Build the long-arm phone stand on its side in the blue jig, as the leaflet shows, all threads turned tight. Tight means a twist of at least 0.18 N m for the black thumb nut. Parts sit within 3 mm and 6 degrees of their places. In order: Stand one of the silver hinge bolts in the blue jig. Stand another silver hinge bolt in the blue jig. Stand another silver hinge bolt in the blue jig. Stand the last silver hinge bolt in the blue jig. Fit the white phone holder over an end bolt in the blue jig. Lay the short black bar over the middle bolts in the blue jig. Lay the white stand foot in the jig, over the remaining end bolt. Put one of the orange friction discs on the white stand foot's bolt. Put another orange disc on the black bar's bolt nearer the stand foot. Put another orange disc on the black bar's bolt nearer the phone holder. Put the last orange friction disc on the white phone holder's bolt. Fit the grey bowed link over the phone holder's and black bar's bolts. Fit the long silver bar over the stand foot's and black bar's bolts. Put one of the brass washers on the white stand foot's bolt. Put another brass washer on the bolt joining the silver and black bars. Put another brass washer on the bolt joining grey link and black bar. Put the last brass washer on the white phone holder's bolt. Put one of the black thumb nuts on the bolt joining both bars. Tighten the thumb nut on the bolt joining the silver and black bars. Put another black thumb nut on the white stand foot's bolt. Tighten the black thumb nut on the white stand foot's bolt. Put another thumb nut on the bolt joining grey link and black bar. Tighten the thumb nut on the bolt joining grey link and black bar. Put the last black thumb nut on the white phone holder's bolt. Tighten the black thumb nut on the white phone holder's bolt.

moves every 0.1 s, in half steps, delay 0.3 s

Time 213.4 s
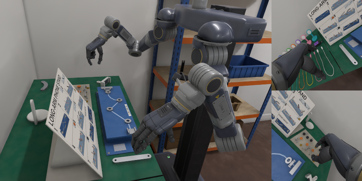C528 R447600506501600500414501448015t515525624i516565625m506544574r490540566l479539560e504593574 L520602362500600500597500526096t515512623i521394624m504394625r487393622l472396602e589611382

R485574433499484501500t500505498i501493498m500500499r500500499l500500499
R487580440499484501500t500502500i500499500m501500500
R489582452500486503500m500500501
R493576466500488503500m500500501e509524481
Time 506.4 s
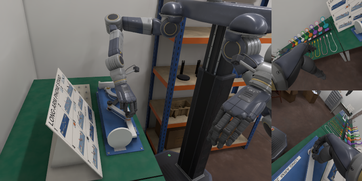C528 R499629438500600500564500423024t514526624i524564625m507566626r490543556l478542551e473549528 L568584355500600500587500550096t515512623i521394624m504394625r487393622l472396602e630596383

R503498503500406500500r500498506l501498505
R503500503500406500500r500499504l500499503
R500500503500406500500i499501500r500500503l501499506
R500498503500406500500r500500502
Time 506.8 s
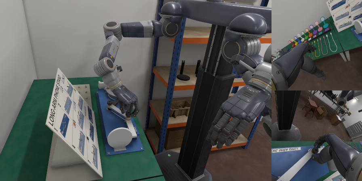C528 R499629438500600500597500475033t514523624i524570625m507571626r490541558l478541552e473555516 L567584355500600500587500550096t515512623i521394624m504394625r487393622l472396602e630596383

R500498503501406501500t501500500l501499504
R500500503500406503500t501505500i500496500m500494499r500500504
R500500503499406501500
R500498503500416500500m500495500
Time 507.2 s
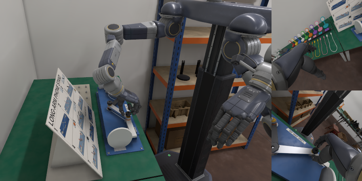C528 R499629438500600500585500553034t515522624i523571625m507572626r490540563l479539558e478553492 L568584355500600500587500550096t515512623i521394624m504394625r487393622l472396602e630596383

R502498504500450500500t500504500i500496500m500496500
Rt500501500m500495500
Rt499499500i500496500m499500500
Ri500496500m500501500
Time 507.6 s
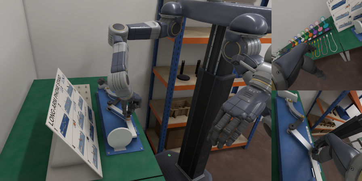C528 R499628438500600500542500591025t516527624i524567625m507566625r490540566l479539559e483551482 L568584355500600500587500550096t515512623i521394624m504394625r487393622l472396602e630596383

hold
R501500501500510500500t500502500i500501500m500499500
R501500501500546500500t501507499i500499500m500496499r500500499
R500500503500580500500t501509498i499498499r500500497l500500497
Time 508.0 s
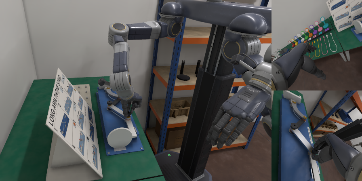C528 R499628438500600500541500591024t515525624i524563625m506566625r490540566l479539559e483550482 L568584355500600500587500550096t515512623i521394624m504394625r487393622l472396602e630596383

R502500504500592500500i499496499
R502500504500596500500t501508498m499495498r500500497l501500497
R500498503499596499500t501509498i499495499m499494498r500500497l501501498
R501498501499596499500t502511497m500493497l501501498
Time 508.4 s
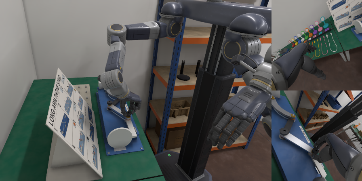C528 R499629438499600500575500566022t515527624i524563625m507565626r490540564l479539558e481552487 L568584355500600500587500550096t515512623i521394624m504394625r487393622l472396602e630596383

R501500501500596500500t502513497i499494498m500493497r500500497l500500498
R501500501500596500500t502514496i499493498m500492497r500500497l500500498
R500498503499594501500t502515496l500500498
R500498503499594501500r500501498l500501498
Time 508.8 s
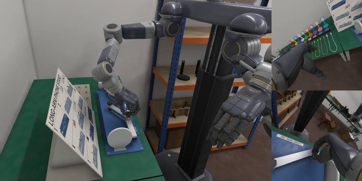C528 R499629438500600500600500498021t515528624i523563625m506565625r490540561l479540555e475555505 L568584355500600500587500550096t515512623i521394624m504394625r487393622l472396602e630596383

R499500501500594500500
R500498500500586500500t502511497i499495498m500494498
R501498501500546500500t501504499i500498499m500498499
R500498503499502499500t500499500i500501500m500501500r500499501l500499501
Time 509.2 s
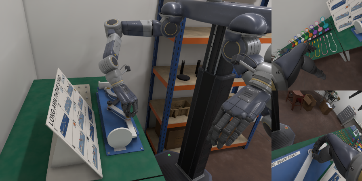C528 R500629438500600500573501432021t515528624i523563625m506565625r491541558l479540552e473553524 L568584355500600500587500550096t515512623i521394624m504394625r487393622l472396602e630596383

R499500501499456501500t500498500i500502500m500502500
R499500501500422503500t500497500i500503500m500503500
R501500501500408500500t500496500i500504500m500504500
R503500503501406499500t500496500i500507500m500504500r500500503l500500503
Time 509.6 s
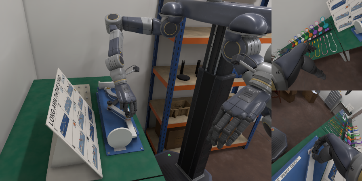C528 R499629438500600500563500422024t515526624i524564625m507566625r491540558l479540553e473549528 L568584355500600500587500550096t515512623i521394624m504394625r487393622l472396602e630596383

R503498503500406500500t500498500i500505500m500503500r500500504
R503498503500406500500r500499503l501499503
R500498503500406500500r500500502l501499503
R500500503500406500500r499500502
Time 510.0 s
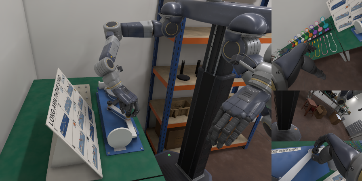C528 R499629438500600500596500473033t515523624i524570625m507570625r491540560l478540554e473555517 L567584355500600500587500550096t515512623i521394624m504394625r487393622l472396602e630596383

R500500503500406500500
R500500503500406500500t500504500i500497500m500496500r499501503l500500502
R500498503499406501500i500496500m500495500
R500498503499414501500t500504500i500496500m500495500
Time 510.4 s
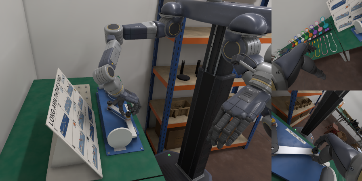C528 R499629438500600500586500552034t515522624i524571625m507571625r490540564l479539558e478554492 L568584355500600500587500550096t515512623i521394624m504394625r487393622l472396602e630596383

R502498504500448500500t500503500i500496500m500495500
R502500504501482501500t500503500i500496500m500495500
Rt500499500i500496500m500499500
Ri500496500
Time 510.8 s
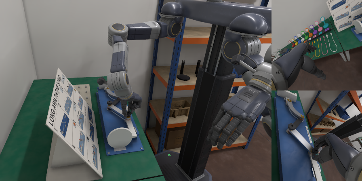C528 R499629438500600500542500591025t515526624i524567625m507566626r490540566l479539560e483551482 L568584355500600500587500550096t515512623i521394624m504394625r487393622l472396602e630596383

Rt500499500i500496500
Ri500495500
Rt500505499i500499499m500497499
R500500503499522499500t501510498i499498499m500495498r500500497l500501498
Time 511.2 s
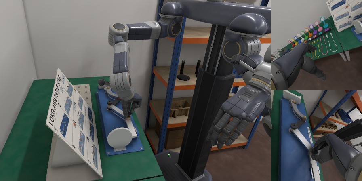C528 R499629438500600500541500591024t515525624i524563625m507565626r490540566l479539560e483551481 L568584355500600500587500550096t515512623i521394624m504394625r487393622l472396602e630596383

R500500503499562499500t501509498l501500497
R500500503500588500500i499497499l501500497
R500500503500594500500t501509498i499496499m499495498r500500497l501501497
R503498503500596500500t502510498i499495499m499494498l501500497
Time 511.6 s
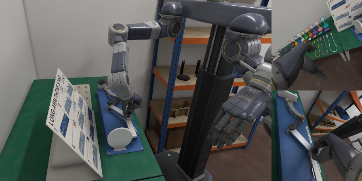C528 R499629438500600500553500585022t515526624i524562625m507564625r490540564l479539558e483551482 L568584355500600500587500550096t515512623i521394624m504394625r487393622l472396602e630596383

R501498501500596500500t502512497i499494498r500500497l500500498
R501500501500596500500t502514497m500493498r500501497l500500498
R501500501499596501500t502515496i499493498m500492497l500500498
R500498503499594501500i499493498r500501497l500501498
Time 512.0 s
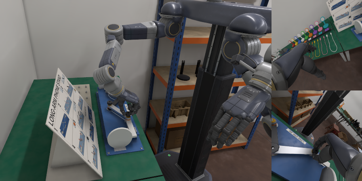C528 R499629438500600500596500528021t514527624i523562625m506564625r490540561l479539555e477554496 L568584355500600500587500550096t515512623i521394624m504394625r487393622l472396602e630596383

R500498503500594500500
R500500503499594499500r500501498l500501499
R500500503499592501500e500462559
R500498503499572501500t502509498i499496499m500495498
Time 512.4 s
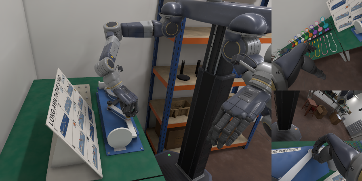C528 R499629438499600501590501456020t514528624i524562625m506564625r490541558l478540552e473555517 L568584355500600500587500550096t515512623i521394624m504394625r487393622l472396602e630596383

Rt500501500i500499500m500499500r500499500
R500500503500486500500t500499500i500501500m500501500r500499501
R499500501500442500500t500498500i500502500m500502500
R500500503500416500500t500497500i500504500m500504500
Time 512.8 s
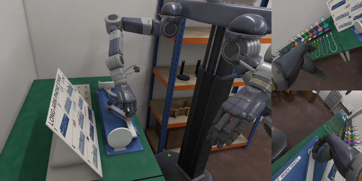C528 R500629438500600500551500414021t514528624i524562625m506564625r490542557l478541552e473547529 L568584355500600500587500550096t515512623i521394624m504394625r487393622l472396602e630596383

R503500503500406500500t500495500i500507500m500506500r500500501l500500501
R501500501500404500500t500496500i500507500r500500503
R501498501500406500500t501499500i500504500r500499503l501499505
R503498503500406500500l500499504
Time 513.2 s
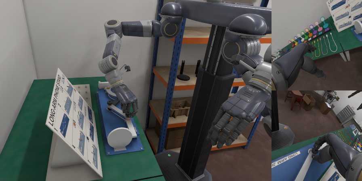C528 R499629438500600500588500453029t514524624i524567625m506568626r490541558l478541552e473555520 L567584355500600500587500550096t515512623i521394624m504394625r487393622l472396602e630596383

R502500504499406501500r500500502
R500500503499406501500r500500502l500500502
R500498503501406501500
R500498503501406501500t500504500i500495500m500495500r500500504l501499503
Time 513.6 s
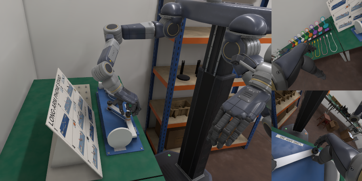C528 R500629438500600499599500515034t515522624i524571625m506571625r490540561l478540556e475556505 L568584355500600500587500550096t515512623i521394624m504394625r487393622l472396602e630596383

R500500503500406500500r500500504
R500500503500422500500t500504500i500494500m500495500
R500498503500458500500t500504500i500494500m500494500
Ri500494500
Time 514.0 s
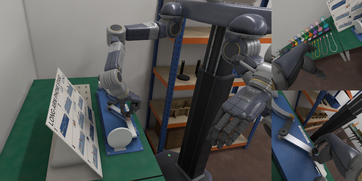C528 R499629438500600500557500582028t515525624i524568626m506568626r490540565l479539559e482552484 L568584355500600500587500550096t515512623i521394624m504394625r487393622l472396602e630596383

Rt500499500i500494500m500499500
R500500503t500505499i499498499m500498499
Rt501512497i499496498m500495497r500500497l500501498
R501500501499504501500t501514497m500494498l501500497
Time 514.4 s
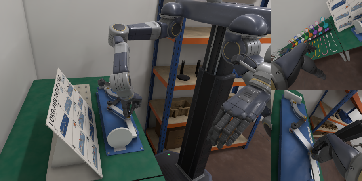C528 R499629438500600500540500592023t515526625i524562626m506564626r490540566l479539560e483551481 L568584355500600500587500550096t515512623i521394624m504394625r487393622l472396602e630596383

R501500501499534501500r500500497l501500497
R502500504500572500500i499495498r500500497l501501497
R502500504500592500500i499494498r500500497l501500497
R500500503500596500500t502512497m499493497r500500497l500500498
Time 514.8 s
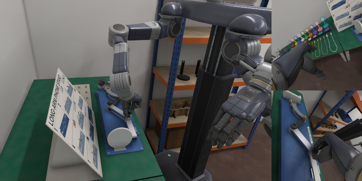C528 R499629438500600500550500586021t515528624i524563625m507564626r490540563l479539557e482552483 L568584355500600500587500550096t515512623i521394624m504394625r487393622l472396602e630596383

R500498503499596499500t502514497i499493499m499492497r500500497l500500498
R501498501500596500500t503515495i498493498m499491496l500500498
R501500501500596500500t503516496i498492498r500501497l500501498
R501500501499596501500t503516495
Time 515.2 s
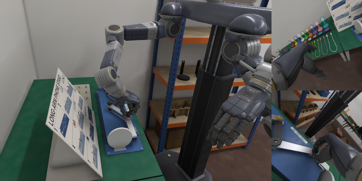C528 R499629438500600500591500540020t514528624i524562625m506564625r491540560l479539554e478555493 L568584355500600500587500550096t515512623i521394624m504394625r487393622l472396602e630596383

R500500503499596501500m500492497l500501499
R500500503500596500500r499501499l500501499
R500500503500592500500
R500500503499588501500t501515496
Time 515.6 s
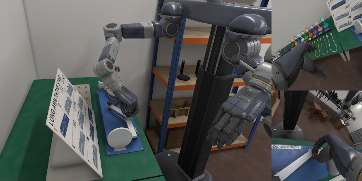C528 R499629438499600500591501459020t515528624i524563625m506563625r491541557l479540552e473555518 L568584355500600500587500550096t515512623i521394624m504394625r487393622l472396602e630596383

R500498503497560500500t501507498i499496499m500496499
R500498503499518499500t500499500i500501500m499500500r501500500
R500500503500474500500t500498500i500502500m500501500
R500500503500434503500t500498500i500503500m500503500
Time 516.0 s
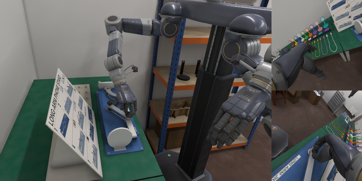C528 R500629438500600500552500414020t515528624i524563626m506564625r490541557l478541551e473547529 L568584355500600500587500550096t515512623i521394624m504394625r487393622l472396602e630596383

R500500503501410501500t500497500i500504500m500504500
R501500501500404500500t500495500i500507500m500507500r499499502l500499502
R503500500500406500500t500497500m500505500r499499504l500499503
R503500503500406500500i500503500
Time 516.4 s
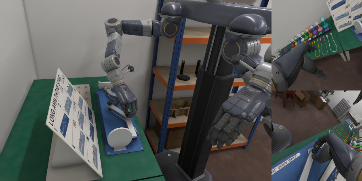C528 R499629438499600500582501443027t515525624i524567626m506567626r491541557l478541551e473554523 L568584355500600500587500550096t515512623i521394624m504394625r487393622l472396602e630596383

R502498504500406500500r500500506l501499505
R502498504500406500500
R500498503500406500500r500500504l500499504
R500500503501406501500i500498499m501499499r500500503l500500503
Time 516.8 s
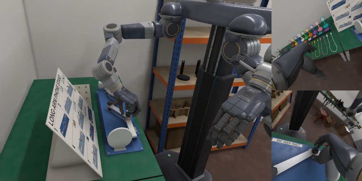C528 R499629438500600500600500502035t515522624i524572626m506572626r490540560l478540554e474556509 L568584355500600500587500550096t515512623i521394624m504394625r487393622l472396602e630596383

R500500503501406501500t500505500i500494499m501494499
R500498503500408500500i500495500m500495500r500500501
R500498503500432500500i500496500m500496500
R500500503500470500500t500504500i500496500m500496500
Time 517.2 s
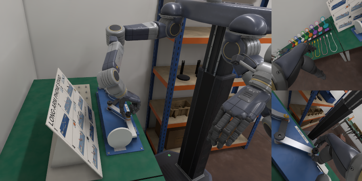C528 R499629438500600500567500574032t515523624i524569625m506570625r490540566l479539560e481553486 L568584355500600500587500550096t515512623i521394624m504394625r487393622l472396602e630596383

Ri500495500m500495500
Rt500499500m500500501
Rt500503500i499500500m500499500
Rt501511497i499498499m500497498r500500498l500500498
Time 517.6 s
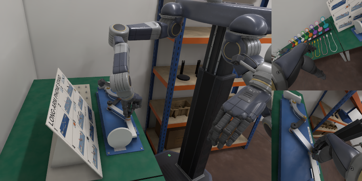C528 R499629438500600500541500591023t515527624i524564625m506565625r490540566l479539560e483551481 L568584355500600500587500550096t515512623i521394624m504394625r487393622l472396602e630596383

R503500503499502501500t501514497i499497499m500495498r500500497l501500497
R502500504499532501500t501512497i500495499m500495498r500500497
R500498503500572500500i499494498m500493497r500500497l501501497
R500500503499592499500i499494498r500500497
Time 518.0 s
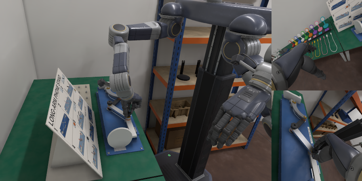C528 R499629438500600500541500591021t515528624i523564625m506565625r490540565l479539559e483551481 L568584355500600500587500550096t515512623i521394624m504394625r487393622l472396602e630596383

R502500504499596499500r500500497l500500498
R502498504500596500500t502513497m499493498r500500497l500500498
R501498501500596500500t502515496i499494498m499492497l500500498
R501500501500596500500t502517495i499493498r500501497l500501498
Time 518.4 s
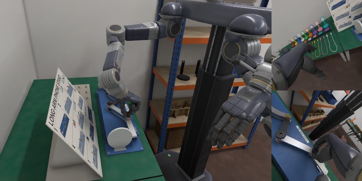C528 R499629438500600500587500549021t515528624i524563625m507565625r490540561l479540555e478555494 L568584355500600500587500550096t515512623i521394624m504394625r487393622l472396602e630596383

R501498501500596500500t502516495l500501498
R501498501500596500500l500501498
R500500503499596501500r499501498
R500498503499592501500
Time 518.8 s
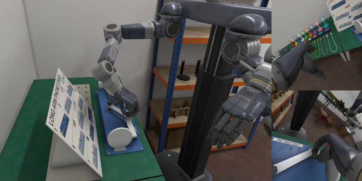C528 R499629438500600501599501486020t515529624i524563625m506564625r490541558l479540553e474556508 L568584355500600500587500550096t515512623i521394624m504394625r487393622l472396602e630596383

R501498501499590499500t502515496l500501499
R501498501499562499500t501507498i499496499m500496499e501466525
R501498501500518500500t500499500i500501500m500501500r501500501l500500501
R500500500499472501500t500498500i500502500m500502500l500499501
